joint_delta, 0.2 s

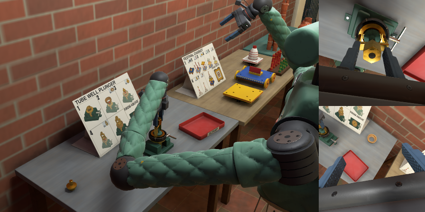R joints 10 74 40 134 -91 95 -5, 515 -507 544, 73 14 -67, 51 -77 39, 110. L joints 68 12 -69 100 69 -108 80, 691 -147 170, 1 0 -100, -2 -100 0, 45. Torso joints 682. Camera 80 1105 1008, 38 -79 -48, -89 -45 2

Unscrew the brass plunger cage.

R500499500501499500500500 L525510471499529529239500
